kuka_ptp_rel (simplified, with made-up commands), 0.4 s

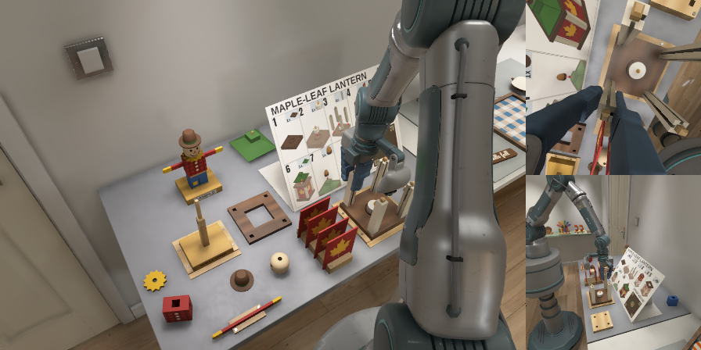R joints 42 40 110 0 29 -125, 418 -343 116, 0 0 -100, -99 11 0, 19. Torso joints 262. Base. Camera 39 240 852, 54 -41 -73, -61 -79 -1

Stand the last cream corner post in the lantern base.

PTP_REL {A1 0.16, A2 0.81, A3 -0.30, A4 0.25, A5 -0.28, A6 -0.33}
GRIP(9.1)
